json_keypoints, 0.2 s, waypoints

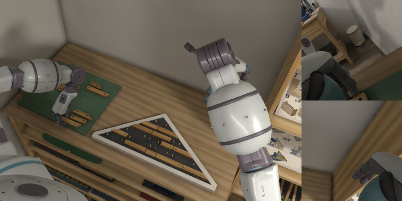R 716 60 568, 0 0 -100, 100 0 0, 119, tips 21 -14 152, 30 130 154, 6 130 155. L 366 661 32, -1 1 -100, 89 46 0, 19, tips 21 -37 153, 34 -76 155, 9 -77 155. Base. Camera 54 -342 1391, 41 48 -78, 78 -62 3
{"right": {"points": [716.6, 59.8, 687.8, 647.0, 60.2, 567.8, 786.0, 60.1, 567.8], "thumb": [21.3, -13.6, 151.9], "index": [29.9, 129.6, 153.6], "middle": [5.7, 130.3, 154.5]}, "left": {"points": [367.3, 659.7, 151.6, 383.5, 669.7, 31.5, 349.0, 651.7, 31.6], "thumb": [21.5, -36.7, 153.0], "index": [33.9, -75.5, 154.7], "middle": [9.3, -76.5, 154.6]}, "base": [0.0, 0.0, 0.000]}

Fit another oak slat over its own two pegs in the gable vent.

{"right": {"points": [716.3, 59.8, 688.3, 646.7, 60.2, 568.3, 785.7, 60.2, 568.2]}, "left": {"points": [367.6, 659.1, 165.5, 377.2, 665.6, 45.4, 355.9, 654.4, 45.5], "thumb": [21.7, -40.2, 152.3], "index": [33.1, -73.7, 154.0], "middle": [9.1, -75.5, 153.7]}}
